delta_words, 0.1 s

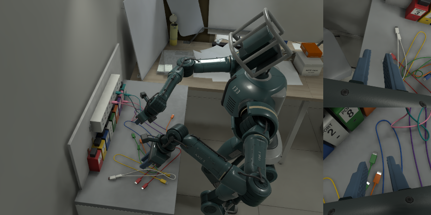R -89 1047 1117, -42 82 38, 66 -1 75, 33. L -51 915 739, -56 82 7, 13 0 99, 22. Base. Camera 1175, 1 65 76, 100 -2 0

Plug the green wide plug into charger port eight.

R left 19 down 49 away 1 tipleft 1 L right 0
